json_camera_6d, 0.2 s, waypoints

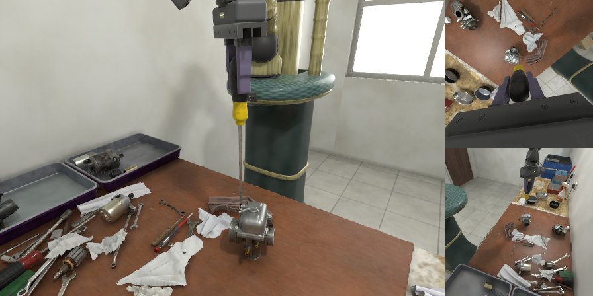R 28 -109 451, 5 92 40, -32 -36 88, 33. Camera 437, -3 -91 -41
{"arm": {"position": [0.028, -0.109, 0.451], "rotation": [-0.946, 0.171, -0.274, -0.319, -0.364, 0.875], "gripper": 0.033}}

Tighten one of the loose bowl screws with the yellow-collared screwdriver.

{"arm": {"position": [0.026, -0.110, 0.453], "rotation": [-0.353, 0.387, -0.852, -0.934, -0.091, 0.345], "gripper": 0.024}}
